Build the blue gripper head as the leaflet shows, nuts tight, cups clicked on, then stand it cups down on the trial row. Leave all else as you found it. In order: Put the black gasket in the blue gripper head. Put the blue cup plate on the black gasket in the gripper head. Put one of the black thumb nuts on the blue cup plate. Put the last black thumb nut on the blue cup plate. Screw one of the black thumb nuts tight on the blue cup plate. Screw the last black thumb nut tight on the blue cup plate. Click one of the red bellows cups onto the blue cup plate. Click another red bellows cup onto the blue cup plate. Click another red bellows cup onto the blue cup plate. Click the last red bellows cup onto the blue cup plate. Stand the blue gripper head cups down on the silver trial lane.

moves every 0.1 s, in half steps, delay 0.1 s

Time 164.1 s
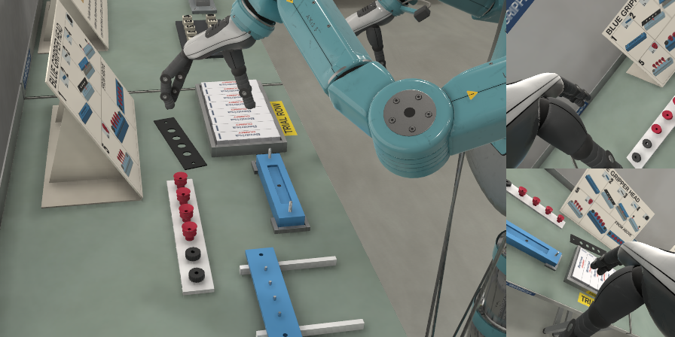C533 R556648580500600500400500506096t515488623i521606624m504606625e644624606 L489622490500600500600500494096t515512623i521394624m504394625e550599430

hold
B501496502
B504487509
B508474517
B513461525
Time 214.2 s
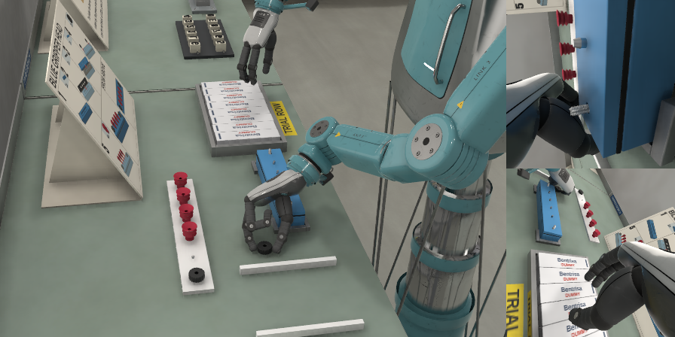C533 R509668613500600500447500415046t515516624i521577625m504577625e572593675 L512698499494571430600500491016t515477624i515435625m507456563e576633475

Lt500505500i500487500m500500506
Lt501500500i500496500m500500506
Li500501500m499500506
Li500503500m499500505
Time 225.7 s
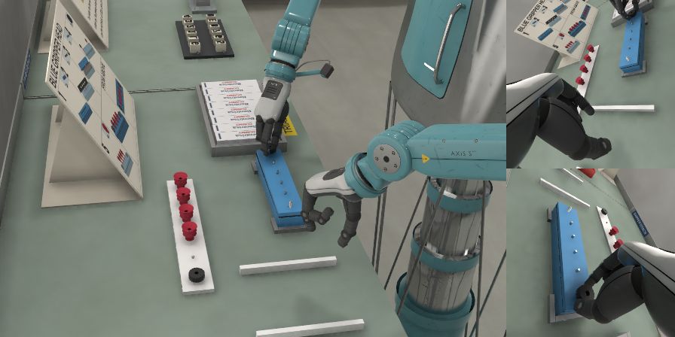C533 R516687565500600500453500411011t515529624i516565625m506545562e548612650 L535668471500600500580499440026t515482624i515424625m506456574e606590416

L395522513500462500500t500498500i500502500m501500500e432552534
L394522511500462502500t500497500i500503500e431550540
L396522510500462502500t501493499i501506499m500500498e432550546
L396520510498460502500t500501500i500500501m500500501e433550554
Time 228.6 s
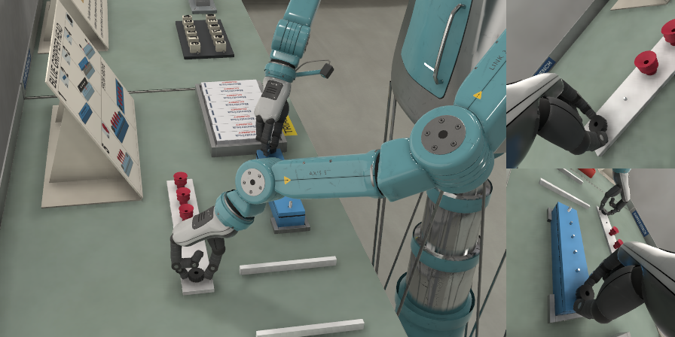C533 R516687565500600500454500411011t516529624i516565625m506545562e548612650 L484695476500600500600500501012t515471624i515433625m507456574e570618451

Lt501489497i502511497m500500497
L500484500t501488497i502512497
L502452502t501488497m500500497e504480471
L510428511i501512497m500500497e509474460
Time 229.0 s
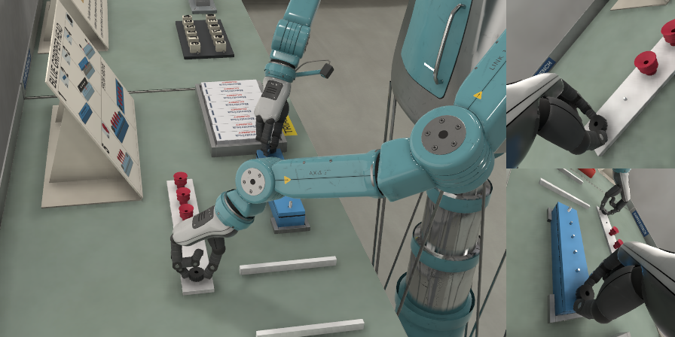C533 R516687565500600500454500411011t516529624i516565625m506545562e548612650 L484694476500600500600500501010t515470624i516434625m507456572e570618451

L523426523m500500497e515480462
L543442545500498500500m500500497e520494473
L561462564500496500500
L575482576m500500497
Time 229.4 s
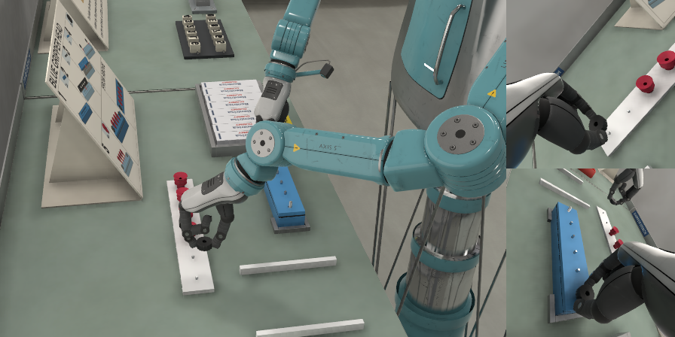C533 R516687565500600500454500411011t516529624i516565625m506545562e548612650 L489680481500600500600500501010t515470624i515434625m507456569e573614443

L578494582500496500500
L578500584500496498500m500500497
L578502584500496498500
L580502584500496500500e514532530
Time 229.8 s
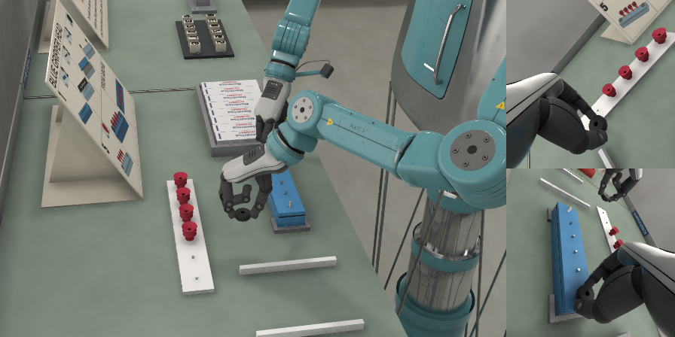C533 R516687565500600500454500411011t516529624i516565625m506545562e548612650 L505678498499600500600501504010t515470624i515434625m507456565e579620445

L580502584500496500500m500499498
L568508571
L550524554500498498500
L530528530
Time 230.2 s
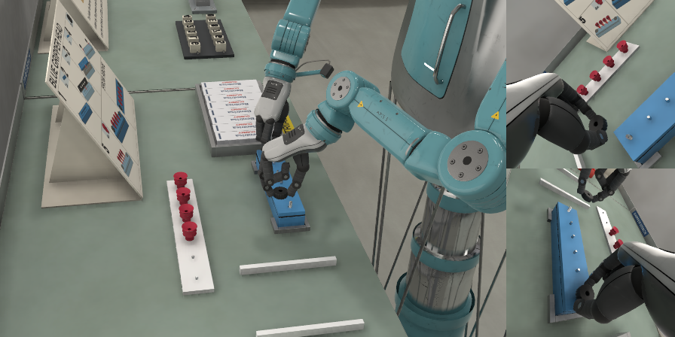C533 R516687565500600500454500411011t516529624i516565625m506545562e548612650 L521678514499600500600501507010t515470624i515434625m507455563e582627452

L512516512
hold
L500500500
hold
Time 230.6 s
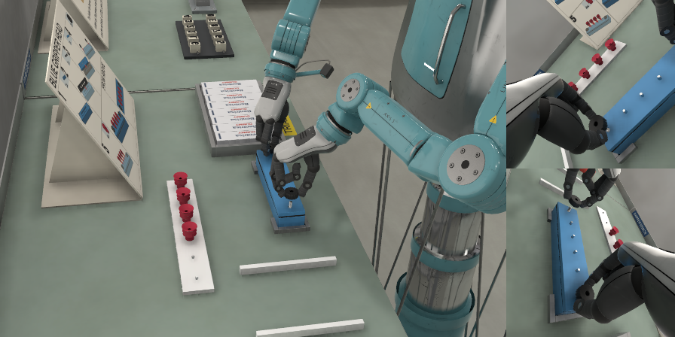C533 R516687565500600500454500411011t516529624i516565625m506545562e548612650 L525682518500600500600500508010t515470624i515434625m507455563e584630455

hold
L500504498
L500508498
L500510498
L500510500
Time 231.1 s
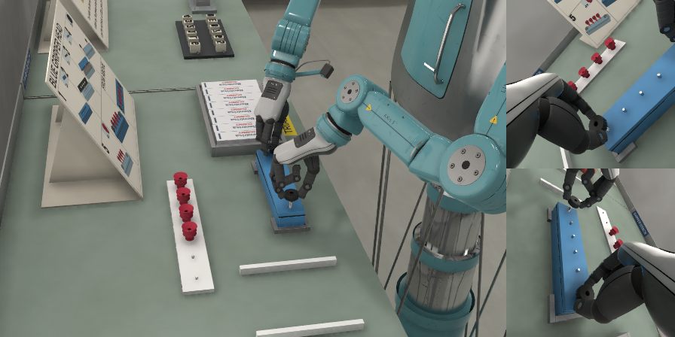C533 R516687565500600500454500411011t516529624i516565625m506545562e548612650 L525683518500600499600500508010t515470624i515434625m507455563e584630455

L500512500
L500512500
L500512500
L500510500
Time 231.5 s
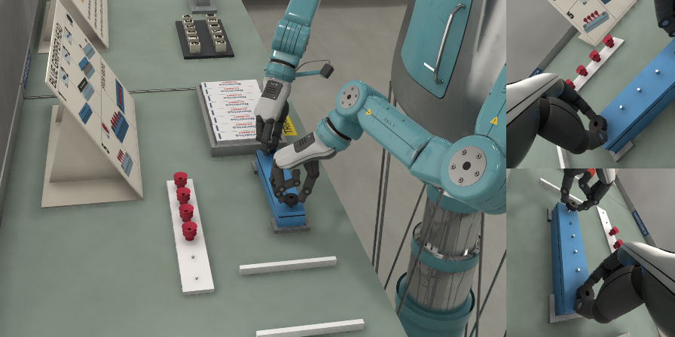C533 R516687565500600500454500411011t516529624i516565625m506545562e548612650 L525685518500600499600500508010t515470624i515434625m507455563e584630455

L500506500
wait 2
Lt501496499i501504499m500500501
Lt500504500i500496500m500500502
Lt500505500i500495500m500500503
Lm500500503
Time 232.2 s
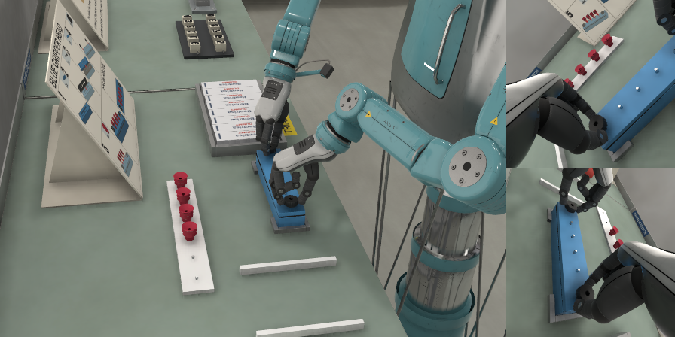C533 R516687565500600500454500411011t516529624i516565625m506545562e548612650 L525686518500600500600500508012t516471624i515433625m507455564e585631455

hold
Lm500500502
Lt500499500i500501500
Lt500495499i500506499m500500502
Lt501489498i501511498
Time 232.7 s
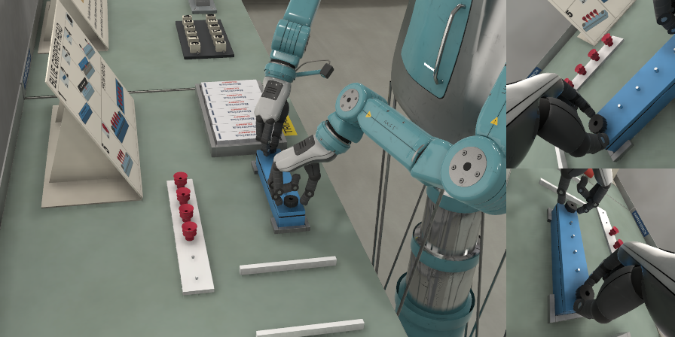C533 R516687565500600500454500411011t516529624i516565625m506545562e548612650 L525686518500600500600500508017t516474624i515429625m507455567e585631455

Lt501486498i502514498
Lt498488498i502512498
Lt497489498i502512498m500500501
Li503512497
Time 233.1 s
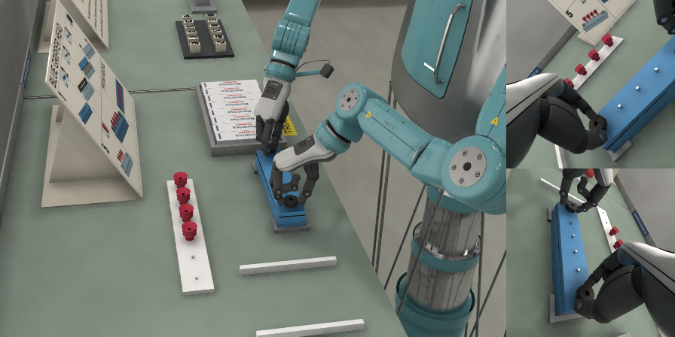C533 R516687565500600500454500411011t516529624i516565625m506545562e548612650 L525686518500600500600500508010t515470624i515434625m507455568e585631455

Lt496488497i504512497
Lt496487497i505513496
Lt496486497i505513496
Lt497485498i504514497
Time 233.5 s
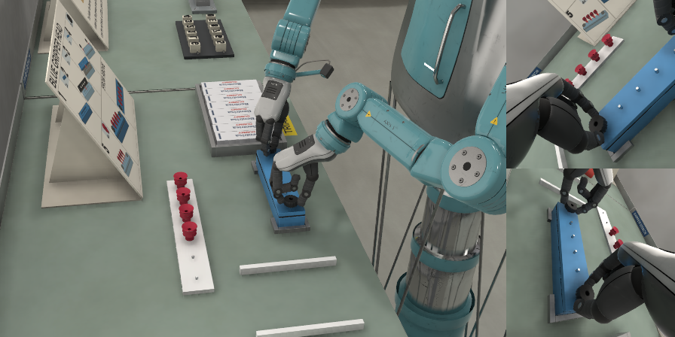C533 R516687565500600500454500411011t516529624i516565625m506545562e548612650 L525686518500600500600500508009t509469624i521434625m507455569e585631455

Lt499485498
Li500514497
L500502498t496498499i503503499
Lt495501500i505501499
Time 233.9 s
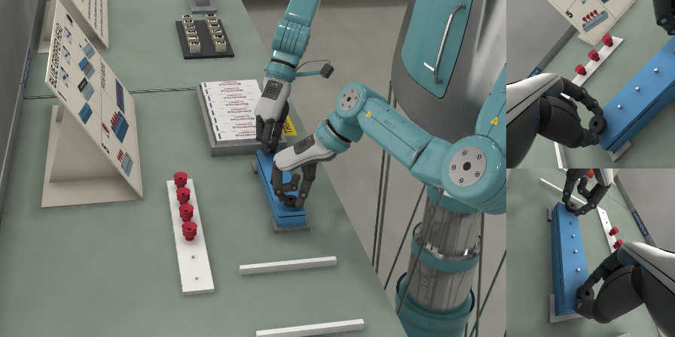C533 R516687565500600500454500411011t516529624i516565625m506545562e548612650 L525686518500600500600500508003t503464624i527437626m507455569e585631455

Lt495503500i503499499
L500502500t500505500i499496500
Lt507507500i492493500
Lt514508500i487493500
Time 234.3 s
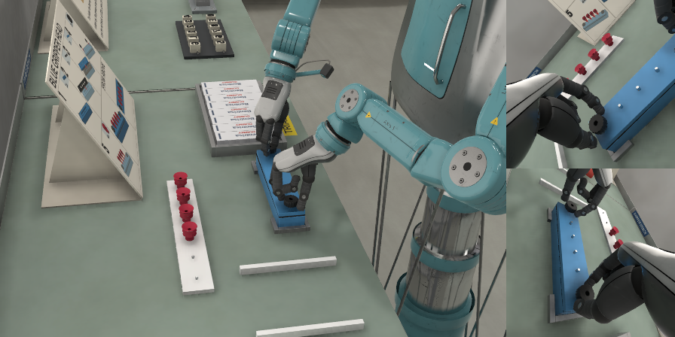C533 R516687565500600500454500411011t516529624i516565625m506545562e548612650 L525686518500600499600500508007t500468624i530435625m507455569e585631455

Lt515506500i487495500
Lt510500499i491501499
Lt505493499i497508499
Lt502487498i500513498
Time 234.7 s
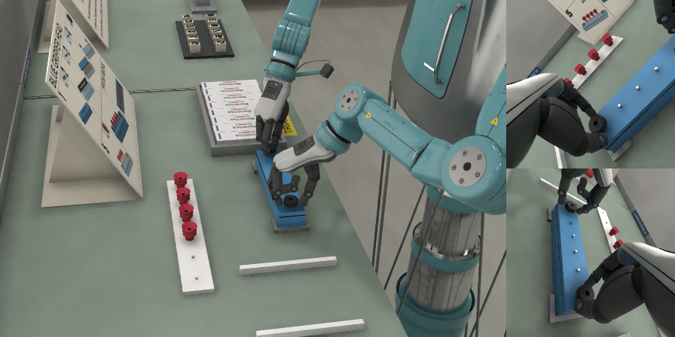C533 R516687565500600500454500411011t516529624i516565625m506545562e548612650 L525686518500600500600500508015t515473624i516431625m507455569e585631455

Lt499488498i502513498
Lt498488497
Li503511497
Lt497488497i503512497
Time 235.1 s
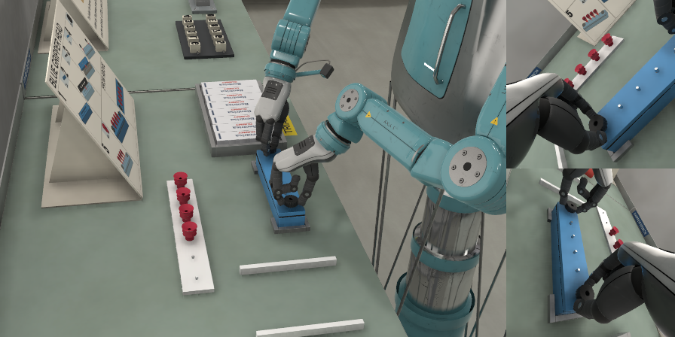C533 R516687565500600500454500411011t516529624i516565625m506545562e548612650 L525686518500600500600500508011t514470624i516434625m507455569e585631455

Lt497487497i505512497
Lt497486498i505513497
Lt497485498i504513497
Lt499485498i502514497
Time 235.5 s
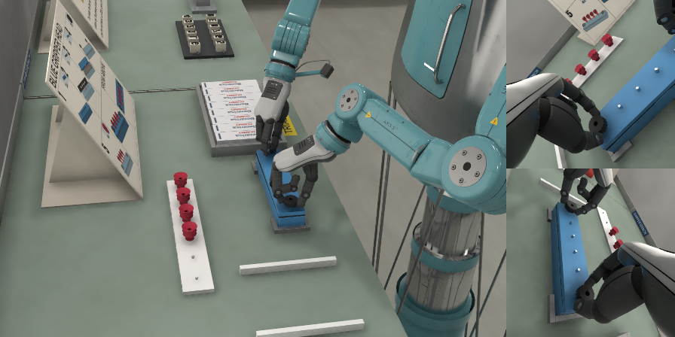C533 R516687565500600500454500411011t516529624i516565625m506545562e548612650 L525686518500600500600500508008t508468624i523436625m507455569e585631455

Lt500486498
Lt497497499i503503499
Lt496500499i504501499
Lt495502500i504499499
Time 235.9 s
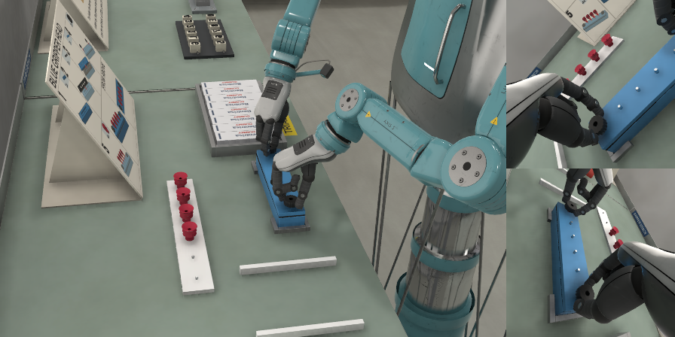C533 R516687565500600500454500411011t516529624i516565625m506545562e548612650 L525686518500600500600500508003t502465624i528438626m507455569e585631455

Lt498504500i501497500
Lt504507500i495494500
Lt512508500i489493500
Lt515507500i486494500
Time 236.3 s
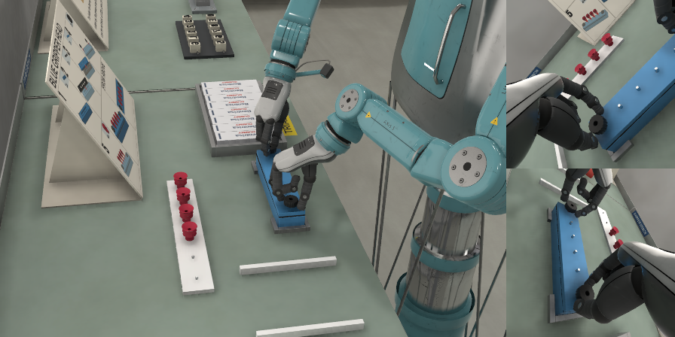C533 R516687565500600500454500411011t516529624i516565625m506545562e548612650 L525686518500600500600500508010t502469624i528434625m507455569e585631455

Lt512502500i489498500
Lt506495499i494505499
Lt503489498i499511498
Lt501487497i501513497
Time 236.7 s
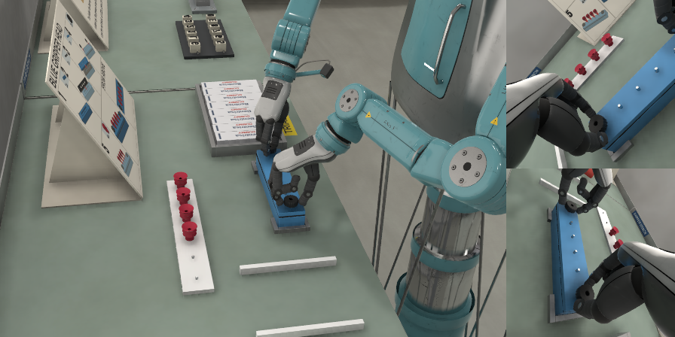C533 R516687565500600500454500411011t516529624i516565625m506545562e548612650 L525686518500600500600500508013t515472624i515432625m507455569e585631455

Lt499488498i502512498
Rt503512497i501488496 Lt498489498i503511498
Lt497488497i504511497
Lt497488497i505512497
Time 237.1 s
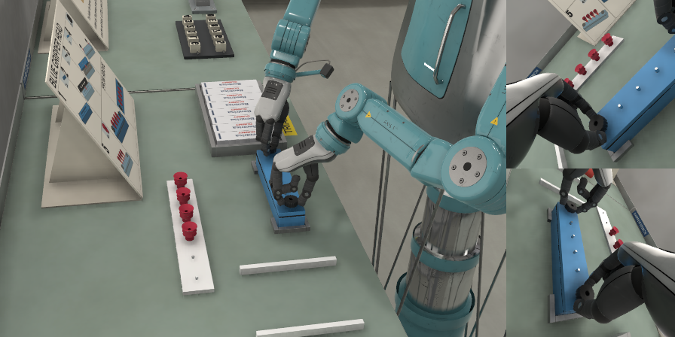C533 R516687565500600500454500411011t516529624i516565625m506545562e548612650 L525686518500600500600500508010t513470624i516434625m507455569e585631455

Lt497487497i504513497
Lt498486498i504513497
Lt499485498i503514497
Lt500485498
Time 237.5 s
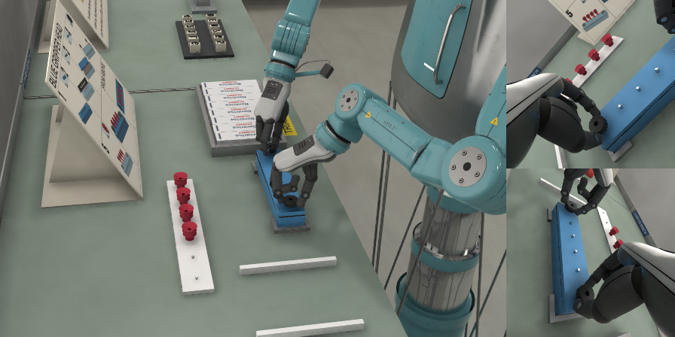C533 R516687565500600500454500411011t516529624i515565625m506545562e548612650 L525686518500600500600500508007t506468624i524436626m507455569e585631455

Li499513496
Lt497499500i503502499
Rt501512497i502488497 Lt495502500i504499499
Lt496503500i503498500
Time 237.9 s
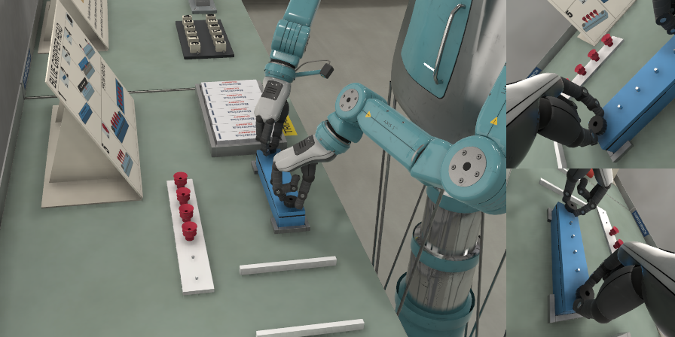C533 R516687565500600500454500411011t516529624i515565625m506545562e548612650 L525686518500600500600500508003t501465624i529438625m507455569e585631455

Lt501506500i498495500
Lt509508500i491493500
Lt515508500i486493500
Lt514504500i487496500
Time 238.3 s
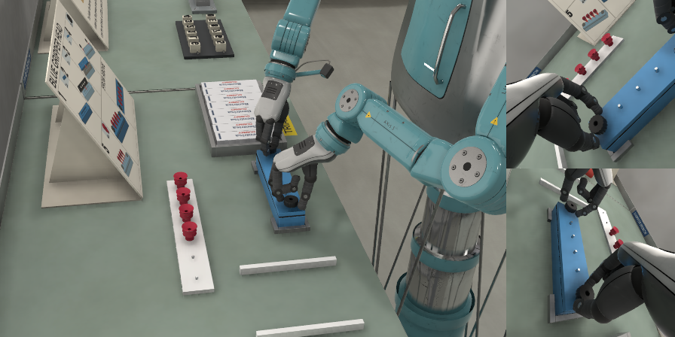C533 R516687565500600500454500411011t516529624i515565625m506545562e548612650 L525686518500600500600500508012t504471625i525432625m507455569e585631455

Lt509498499i492502499
Lt504491498i498509498
Lt502487498i501513498
Lt499488498i502512498
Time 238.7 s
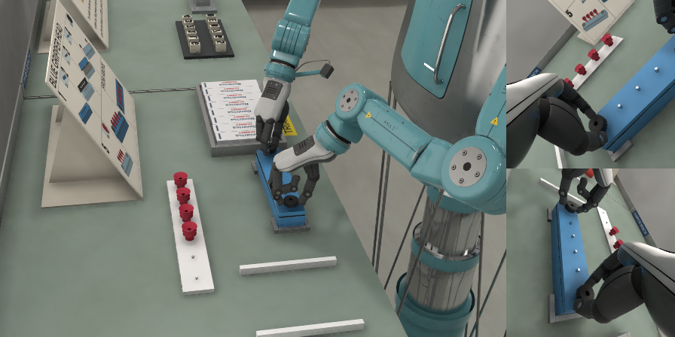C533 R516687565500600500454500411011t516529624i515565625m506545562e548612650 L525686518500600500600500508011t515471624i515433624m507455569e585631455

Lt498489498
Lt497489497i503512497
Lt497488497i504512497
Rt500511497 Lt497487497i505512497
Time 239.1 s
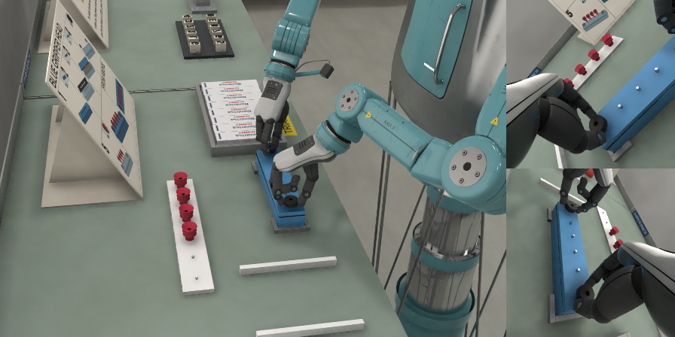C533 R516687565500600500453500411011t516529624i515565625m506545562e548612650 L525686518500600500600500508010t512470624i517434625m507455569e585631455

Lt497486498i505513497
Lt498486498i504514497
Lt499485498i502514497
Li500514497
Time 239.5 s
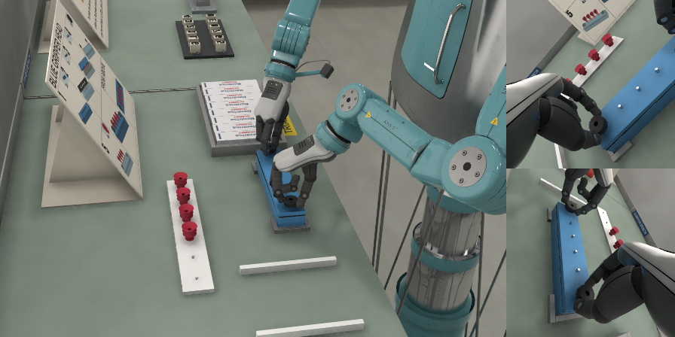C533 R516687565500600500453500411011t516529624i515565625m506545562e548612650 L525686518500600500600500508006t505466624i525436626m507455569e585631455

Lt497498500i503503500
Lt496501500i504500499
Lt496503500i504499499
Lt499504500i500496499
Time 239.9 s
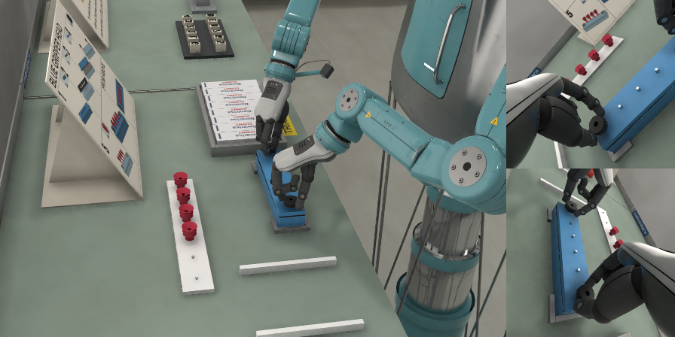C533 R516687565500600500453500411011t516529624i515565625m506545562e548612650 L525686518500600500600500508003t500465624i530438625m507455569e585631455

Lt506507500i494494500
Lt513508500i487493500
Lt515506500i486494500
Lt511501499i490499499
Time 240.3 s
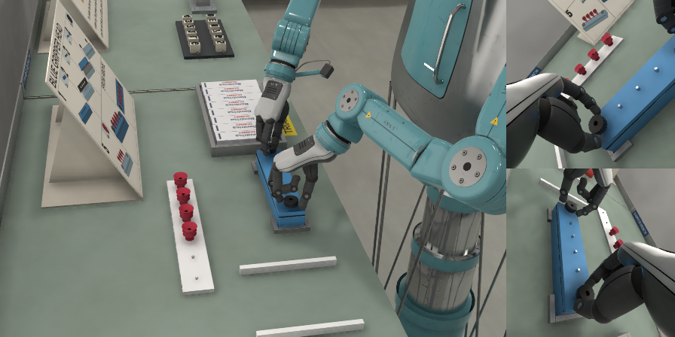C533 R516687565500600500453500411011t516529624i515565625m506545562e548612650 L525686518500600500600500508014t507472625i522431625m507455569e585631455

Lt506494499i496506499
Lt503488498i500512498
Lt501487498i501513498
Lt498489498
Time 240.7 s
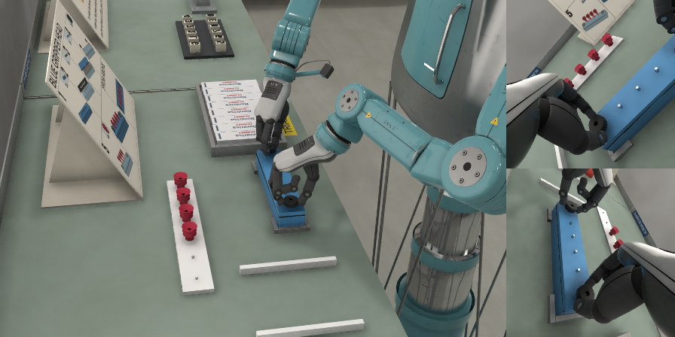C533 R516687565500600500453500411011t516529624i515565625m506545562e548612650 L525686518500600500600500508010t515470624i515434625m507455569e585631455

Li503511497
Lt497488497i504512497
Lt496487497i505512497
Lt496486497i504513497
Lt497486497i504513497
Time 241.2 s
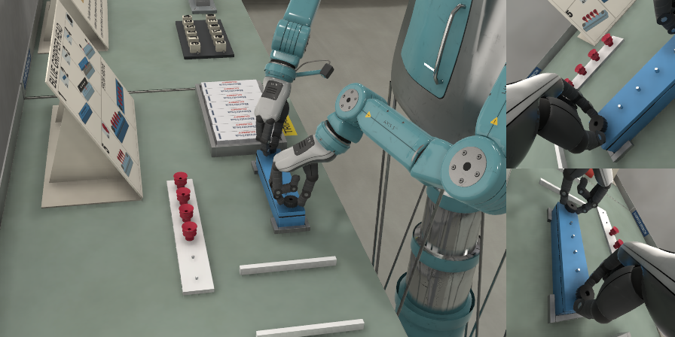C533 R516687565500600500453500411011t516529624i515565625m506545562e548612650 L525686518500600500600500508010t511469625i519434625m507455569e585631455

Lt498485498i503514497
Li502514497
Lt501486498
Lt496499499i503501499
